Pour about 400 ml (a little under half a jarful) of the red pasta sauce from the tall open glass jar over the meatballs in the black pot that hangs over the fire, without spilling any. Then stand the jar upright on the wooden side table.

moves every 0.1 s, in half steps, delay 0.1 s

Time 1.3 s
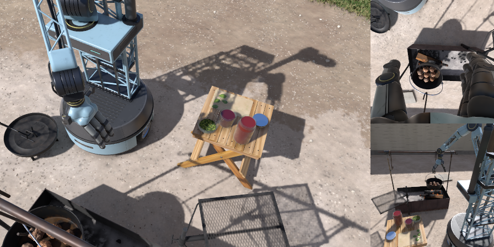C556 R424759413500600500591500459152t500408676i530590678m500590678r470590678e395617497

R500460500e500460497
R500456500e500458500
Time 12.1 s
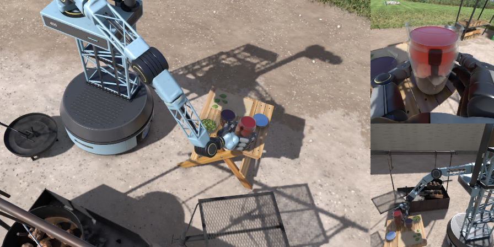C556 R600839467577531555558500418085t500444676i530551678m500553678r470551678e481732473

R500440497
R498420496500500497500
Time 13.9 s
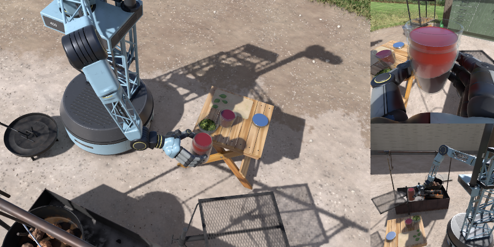C556 R536811423595531500500500400085t500444676i530551678m500553678r470551678e432683442

R401494448500524500500e439490488
R403494449500524500500e442492490
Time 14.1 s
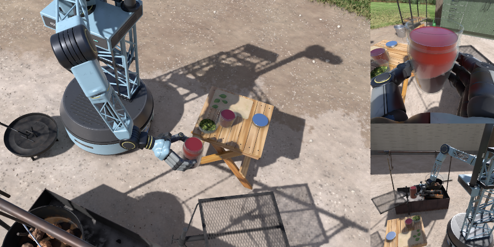C556 R525811417595531491490500400085t500444676i530551678m500553678r470551678e424681440

R400494449500526500500e442490493
R397494453500526500500e439492493
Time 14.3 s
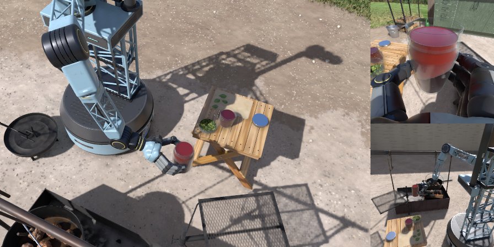C556 R515811411593531482481500402085t500444676i530551678m500553678r470551678e418680439

R399494454500526500500e441494494
R399494454500526497500e442496496
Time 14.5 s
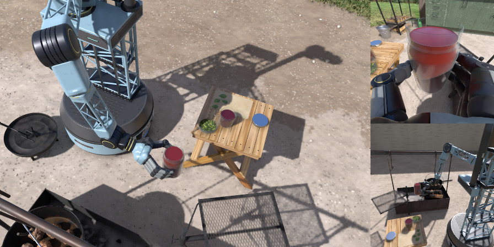C556 R504811405591531473472500404085t500444676i530551678m500553678r470551678e412679438

R398496455498526499500
R396496457500526500500
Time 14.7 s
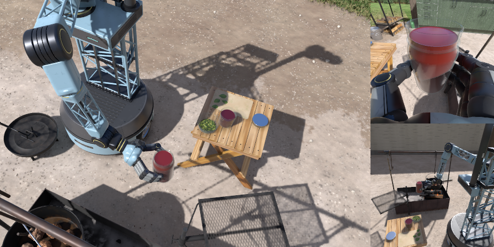C556 R494811400588531464463500407085t500444676i530551678m500553678r470551678e406678438

R398494458500526500500
R398496458500526500500
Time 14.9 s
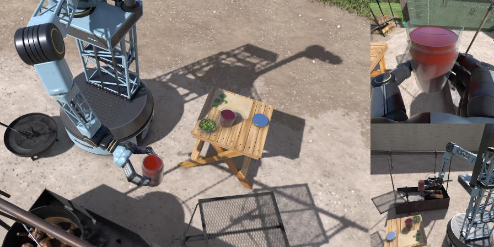C556 R480811394583531454452500412085t500444676i530551678m500553678r470551678e397677438

R398500461498526499500
R396500461498526499500
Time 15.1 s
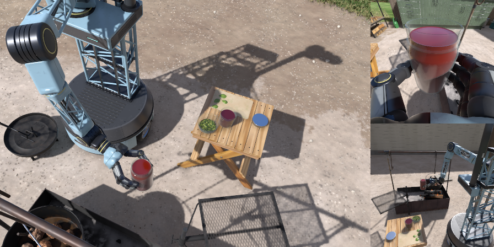C556 R472811390580531448446500416085t500444676i530551678m500553678r470551678e394677438

R394504463500526500500
R397502463500526500500
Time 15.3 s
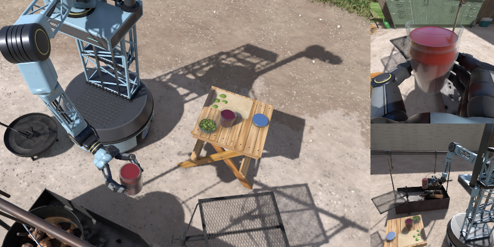C556 R461812385574531441438500422085t500444676i530551678m500553678r470551678e388678438

R398506465500526500500
R396506467498526499500
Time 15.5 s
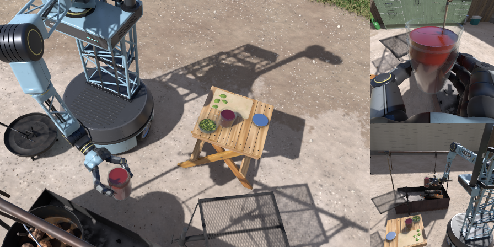C556 R450813381569531434431500428085t500444676i530551678m500553678r470551678e383678438

R395506469498526499500
R395508469500526500500
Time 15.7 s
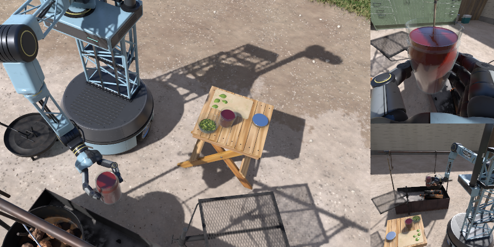C556 R439814377562531428424500435085t500444676i530551678m500553678r470551678e378679438

R395510469500526500500
R396510467500526500500
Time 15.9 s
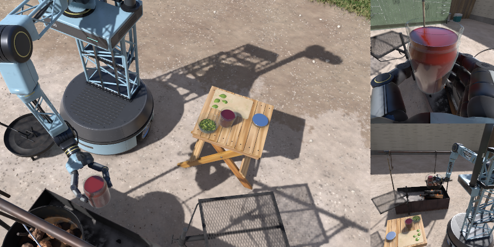C556 R428816373555531423419500442085t500444676i530551678m500553678r470551678e373680439

R395510469499526502500
R397510470499526502500
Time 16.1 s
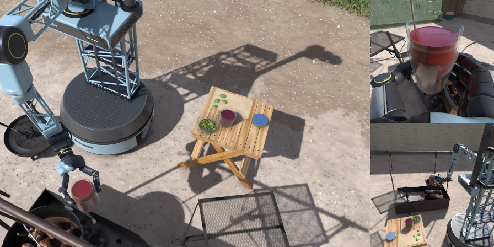C556 R416818369548531418413500450085t500444676i530551678m500553678r470551678e368682439

R400514472498526499500
R403514472498524499500
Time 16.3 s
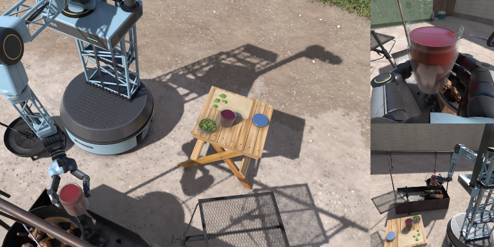C556 R405820365540531414409500458085t500444676i530551678m500553678r470551678e364684440

R413512478500522500500
R426506480499518502500
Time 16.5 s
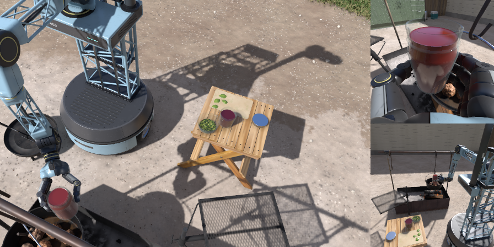C556 R395822362533531411406501466085t500444676i530551678m500553678r470551678e360686441

R449506488499514502500
R466504491500510500500
